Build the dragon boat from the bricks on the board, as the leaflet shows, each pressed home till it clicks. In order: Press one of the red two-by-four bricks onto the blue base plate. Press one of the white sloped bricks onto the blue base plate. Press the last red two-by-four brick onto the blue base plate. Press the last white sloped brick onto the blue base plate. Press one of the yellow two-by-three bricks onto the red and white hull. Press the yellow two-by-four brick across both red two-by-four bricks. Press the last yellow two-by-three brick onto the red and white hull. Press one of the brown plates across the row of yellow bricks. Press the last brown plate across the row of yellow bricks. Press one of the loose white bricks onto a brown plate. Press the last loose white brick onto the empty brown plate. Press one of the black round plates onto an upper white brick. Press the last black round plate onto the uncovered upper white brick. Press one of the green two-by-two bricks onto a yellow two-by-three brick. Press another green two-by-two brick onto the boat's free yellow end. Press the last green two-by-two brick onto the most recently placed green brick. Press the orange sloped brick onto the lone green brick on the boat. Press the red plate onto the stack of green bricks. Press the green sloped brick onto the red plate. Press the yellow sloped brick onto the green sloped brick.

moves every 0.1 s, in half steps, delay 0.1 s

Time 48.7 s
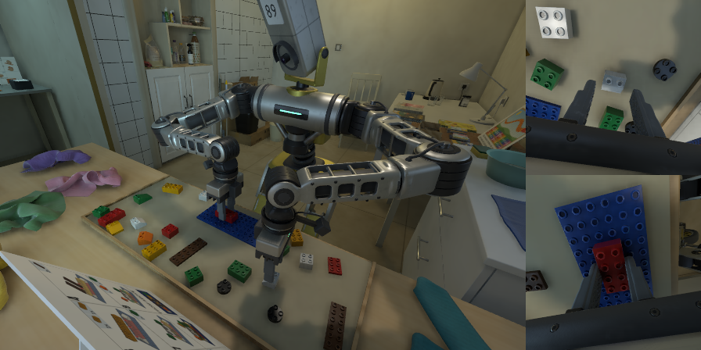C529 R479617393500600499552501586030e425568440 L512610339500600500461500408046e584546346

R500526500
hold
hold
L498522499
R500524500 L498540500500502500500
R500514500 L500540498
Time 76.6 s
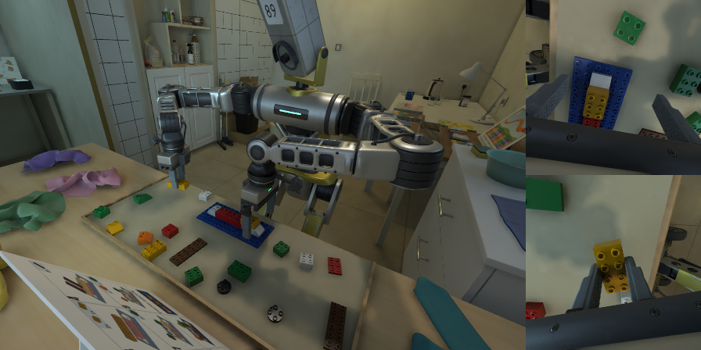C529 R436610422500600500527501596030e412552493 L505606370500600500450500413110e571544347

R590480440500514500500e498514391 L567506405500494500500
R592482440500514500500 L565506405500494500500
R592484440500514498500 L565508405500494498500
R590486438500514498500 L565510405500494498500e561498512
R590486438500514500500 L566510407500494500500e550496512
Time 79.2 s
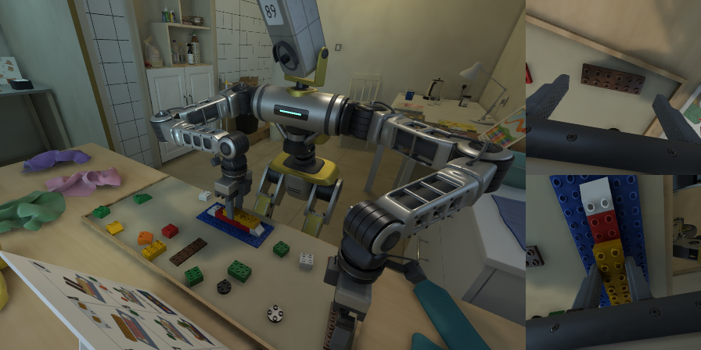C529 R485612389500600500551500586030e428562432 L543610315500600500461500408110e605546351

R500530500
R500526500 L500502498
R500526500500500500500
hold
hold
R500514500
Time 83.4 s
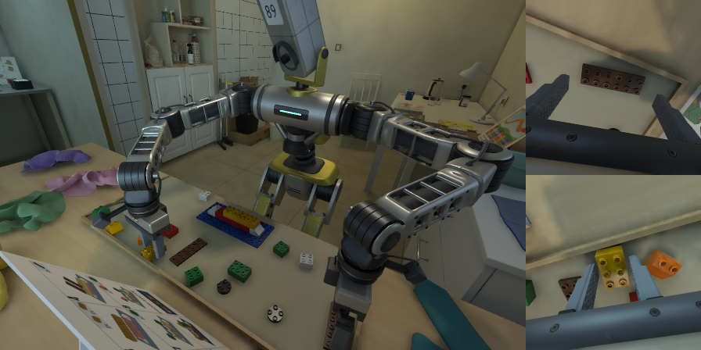C529 R438619357500600500418500557041e430558429 L543611315500600500461500408110e605546351

hold
hold
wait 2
R500482500
R500466502500502500500
R512462516500516500500
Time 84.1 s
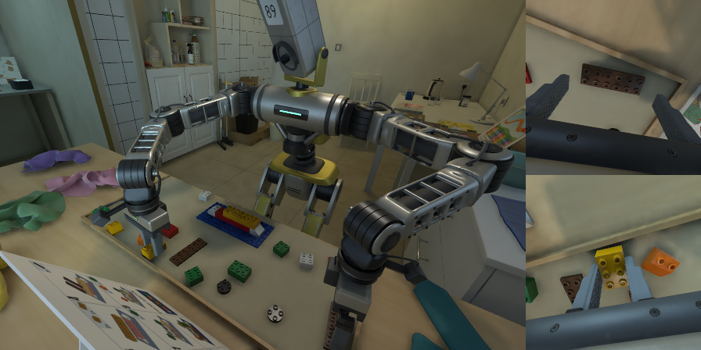C529 R438616357500600499418500557030e430558429 L543611315500600500461500408110e605546351

R529468532502534500500
R546468550502556500500
R557470564500572500500
R563474571500578500500
R564478573501578498500
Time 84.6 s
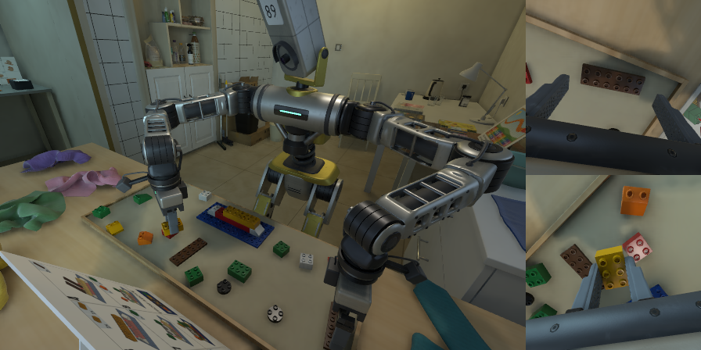C529 R449607370499600499453500588030e424555436 L543611315500600500461500408110e605546351

R565480572501580498500
R565484572501580498500
R565488570502580500500
R560492567502576500500
R549500556501562498500
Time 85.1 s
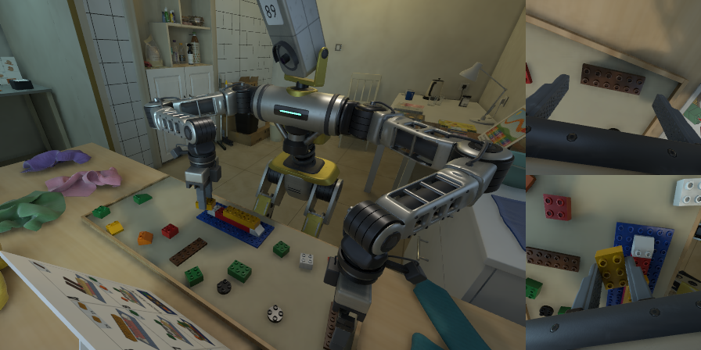C529 R467603389499600499526501597030e420555443 L543611315500600500461500408110e605546351

R535508541501544498500e499504504
R519514520502524500500e500502500
R507516504
R502512500
hold
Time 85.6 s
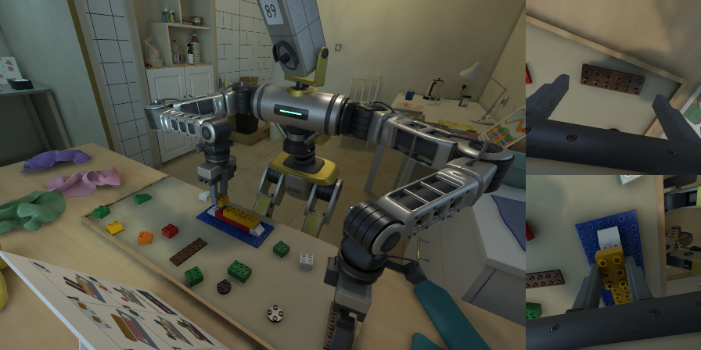C529 R473605396500600500552500586030e419556444 L543611315500600500461500408110e605546351

hold
hold
R498514500
R498526500
R500526500
R502520500
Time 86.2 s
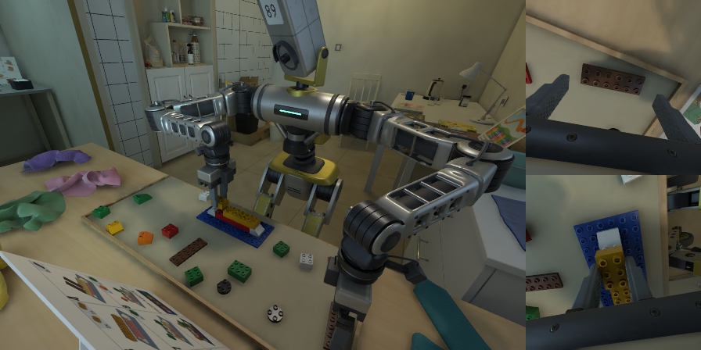C529 R473608396500600500551500586030e419558444 L543611315500600500461500408110e605546351

R504514499
R502510500
R500512498
R500516500
R500522500
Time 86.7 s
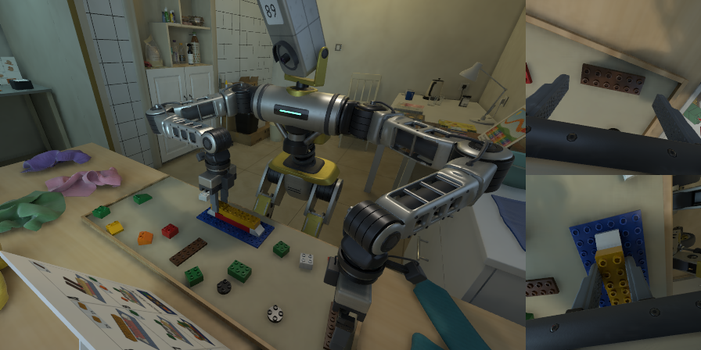C529 R473612396500600500551500586030e420560444 L543610315500600500461500408110e605546351

R500528500500500500500
R500524500
hold
hold
L498526500
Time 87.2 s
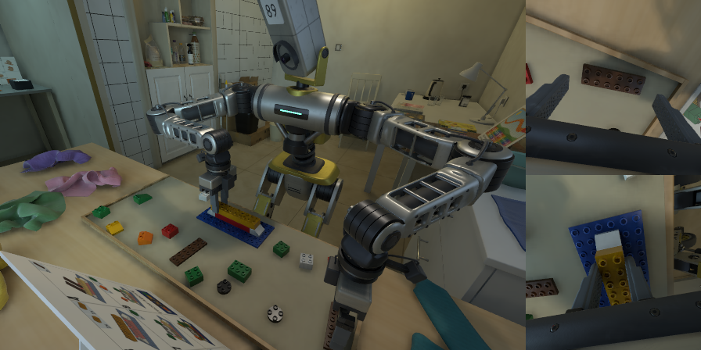C529 R473613396500600500551500586030e420560444 L543611315500600500461499408110e605546351

R500522500 L498550500
R500512500 L500550500
R500502500 L500532498
R500500500 L500514500
L500504500
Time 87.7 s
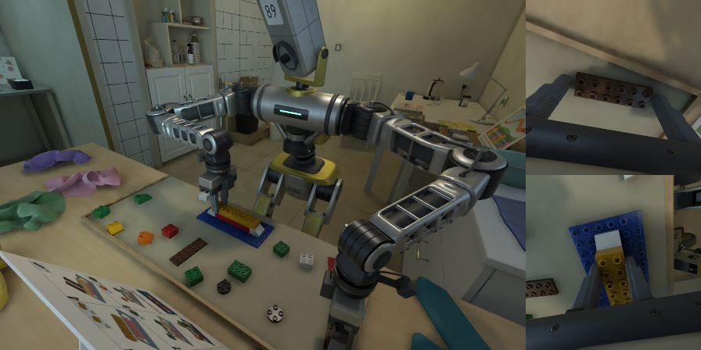C529 R473613396500600500551500586030e420560444 L543620315500600500461500408110e604550350

hold
R500500500500500500515 L500500500500500500460
L500500500500500500460
L500500500500500500460
L500500500502500500490
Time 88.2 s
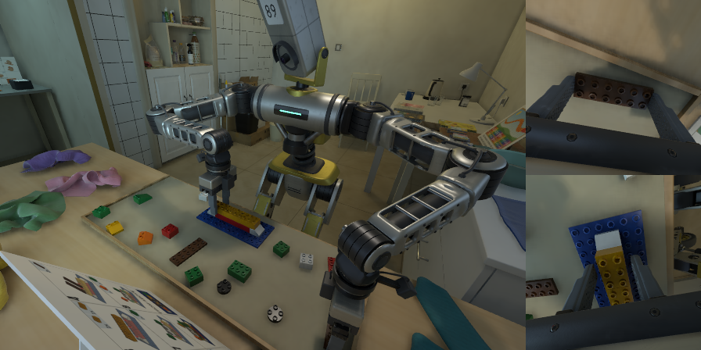C529 R473613396500600500551500586045e420560444 L543620315500600500461499408095e604550350

L500500500502500500490
L500500500500500500490
hold
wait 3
R500480500 L500484500
R495464497500500500540 L499466502
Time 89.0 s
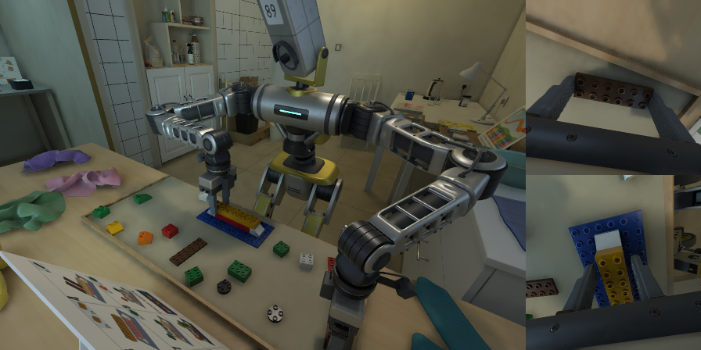C529 R473612396500600500551500586045e420560444 L543620315500600500461500408095e604550350

R476466487500502500540 L484464520
R452478475500504500540 L469472541500502500500
R423490457500506500524 L450474564500504500500
R402500446500506500500e496496509 L436474582500506500500e471484491
R391506443500506500500e494490510 L430476590500506500500e458484488
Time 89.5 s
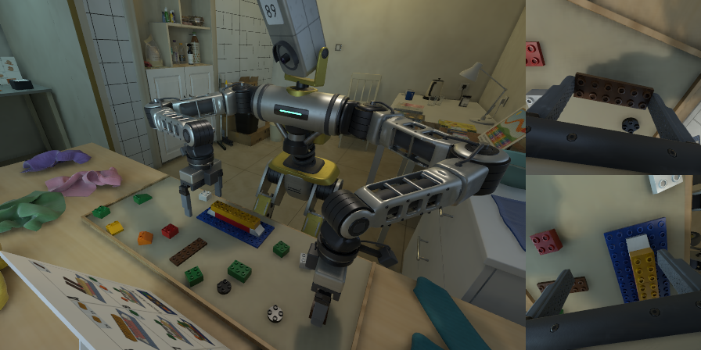C529 R460606389500600500554500584109e418556446 L535611326500600500460499408095e603547350

R393508444500508500500e499492502 L428480592502506500500e448488490
R409508450498508500500 L430482592502504500500
R430508460 L430482592502504500500
R452506473498502500500 L428484592500506500500
R471504483 L428486592500506500500
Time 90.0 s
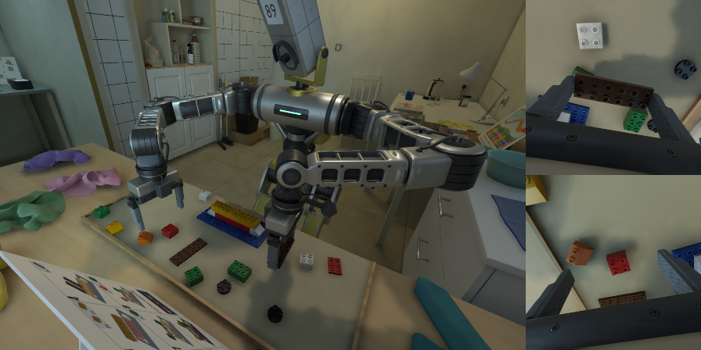C529 R436607376501600500559499581109e418555446 L515606352500600500455500411095e589543347

R486504493 L430486592500506500500
L430488592500506502500
R500500500500502502500 L429490594500506502500e405488515
L432494589502506500500
R500500500 L446502571
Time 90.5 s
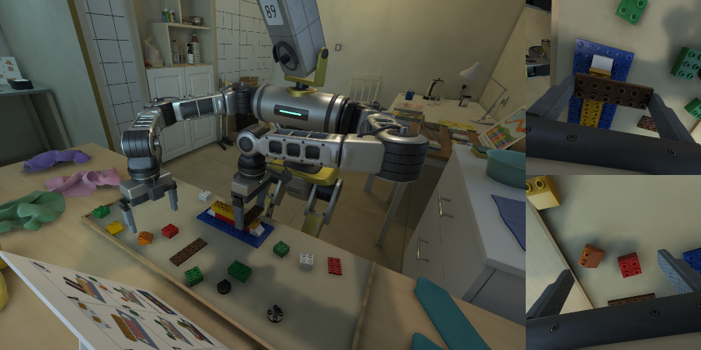C529 R433608375500600500560500580109e418555445 L496602378500600500450500413095e564541348

L461508551500502502500
L480514526
L495516505
L501510498
hold
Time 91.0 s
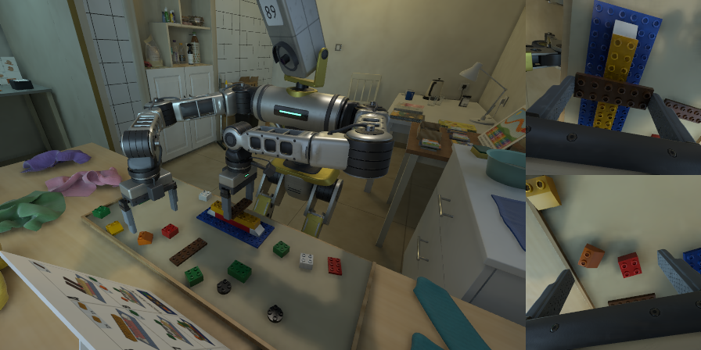C529 R433608375500600500560500580109e418555445 L489605387500600500449500414095e552543352

L500500500
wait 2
L500508500500502500500
L500514502
L498514500
L498510500498500500500
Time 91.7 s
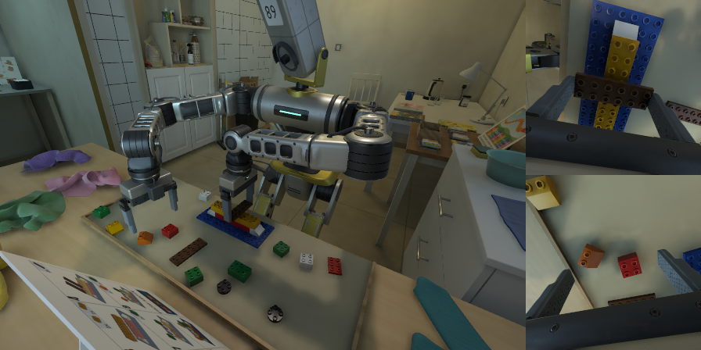C529 R433608375500600500560500580109e418556445 L489607387500600500448500415095e552544352

L500512500
L502514500
L502518500
L502524500
L502526500
hold
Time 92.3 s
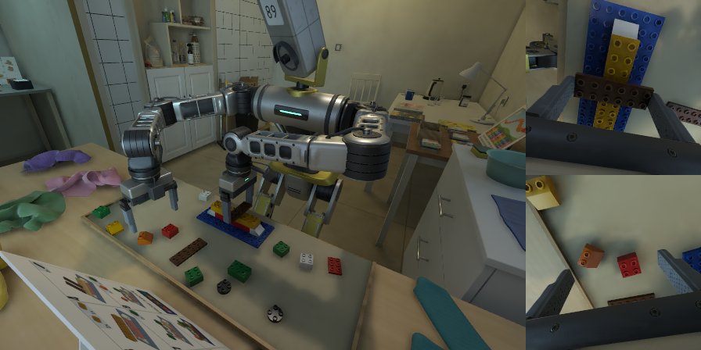C529 R433608375500600500560500580109e418555445 L489608387500600499448499415095e551544352

hold
L502512500
L502498500
L504490501
L506486500
L504490501
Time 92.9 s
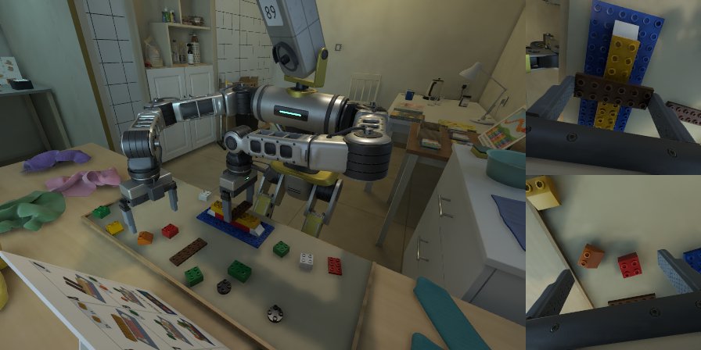C529 R433608375500600500560500580109e418556445 L489607387500600499448499415095e552544352

hold
hold
hold
L498504499
L496506499502500501500
L496506499
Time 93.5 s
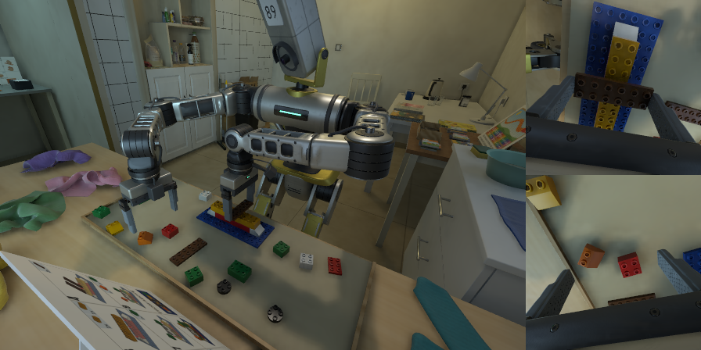C529 R433608375500600500560500580109e418555445 L489607387500600499448499415095e552543352

L500506498
L500506500
L500508502
L500512502
L500514500
